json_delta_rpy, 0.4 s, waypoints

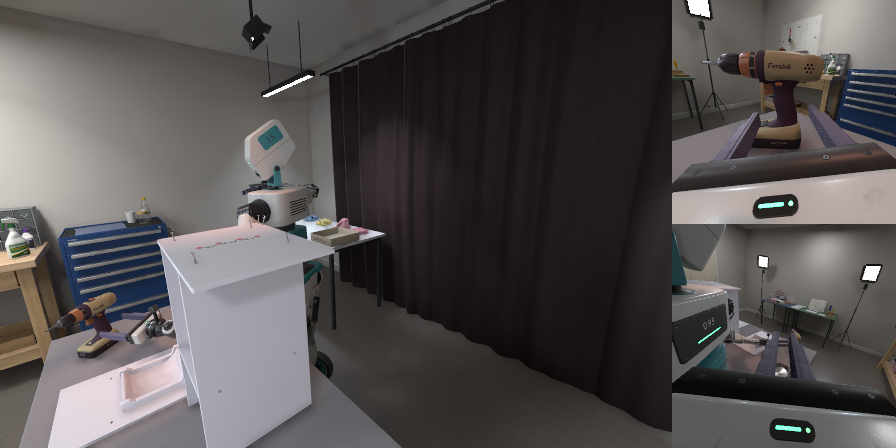R 349 -106 537, -1 99 -11, 100 1 0, 18. L 433 652 96, 97 22 0, 22 -95 20, 90. Base. Camera -774 1253 703, 36 -91 -22, -93 -37 -3

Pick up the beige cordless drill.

{"left": {"position": {"x": 84.5, "y": 16.1, "z": -9.3}, "rotation": {"roll": 0.4, "pitch": -0.3, "yaw": -0.6}}}
